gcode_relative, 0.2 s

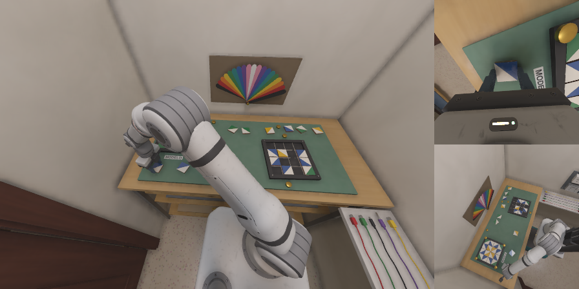R 312 526 31, 0 0 -100, 99 -15 0, 47. Base. Camera -2 162 672, 61 10 -78, 16 -99 0

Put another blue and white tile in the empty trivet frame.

G91 G1 X0.0 Y0.0 Z7.0 A0.0 B0.0 C0.0 S36.8
